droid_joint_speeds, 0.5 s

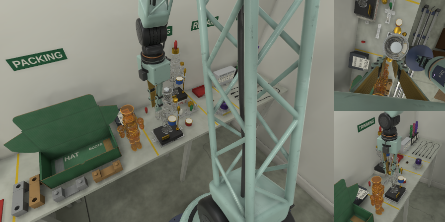R joints 8 21 130 0 28 76, 566 -78 1023, 0 0 -100, -99 -11 0, 25. Torso joints 135. Camera 48 169 1566, 60 -36 -72, -51 -86 0

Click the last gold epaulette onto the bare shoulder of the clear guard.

[0.00, 0.03, 0.01, 0.00, -0.04, 0.00, 0.99, -0.001]
